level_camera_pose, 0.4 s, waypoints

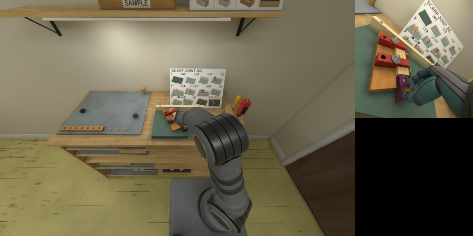R 44 599 466, 0 100 0, 35 0 94, 17, tips 17 25 104, 20 56 105, 5 53 104. Base. Head 0 49. Camera 1544, 0 75 66, 100 0 0
R511650367500600500535500594017t500500500i500500500m500500500 B500500500 E500500

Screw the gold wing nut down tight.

R511650367500600500535500594051t497482500i500517500m500520501
